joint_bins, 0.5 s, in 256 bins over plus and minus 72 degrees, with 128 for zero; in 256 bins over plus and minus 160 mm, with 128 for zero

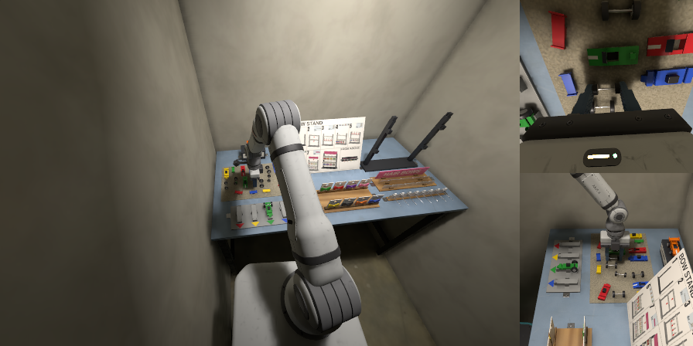R joints -15 50 95 0 35 -79, 613 144 823, -1 0 -100, 100 6 -1, 43. Torso joints 532. Base. Head -3 48. Camera 3 146 1562, 67 -4 -74, -5 -100 0

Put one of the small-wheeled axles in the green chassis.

129 104 157 128 123 187 77 128 128 128 128 128 128
